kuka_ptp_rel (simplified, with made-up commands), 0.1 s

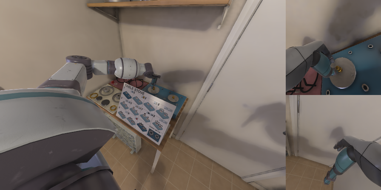R joints 87 64 -81 115 -126 68 -124, 672 -287 247, 0 0 -100, 100 0 0, 119, tips 21 -14 152, 30 130 154, 6 130 155. L joints 80 70 -87 92 51 -51 57, 725 534 114, 0 0 -100, -94 -34 0, 13, tips 19 -33 154, 23 -79 155, 9 -54 92. Torso joints 560. Base. Head 45 42. Camera 98 59 687, 53 52 -67, 71 -71 0

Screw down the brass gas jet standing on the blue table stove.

L: PTP_REL {A1 0.03, A2 -0.52, A3 0.11, A4 -0.49, A5 0.02, A6 -0.13, A7 -0.08}
L: GRIP(8.3)
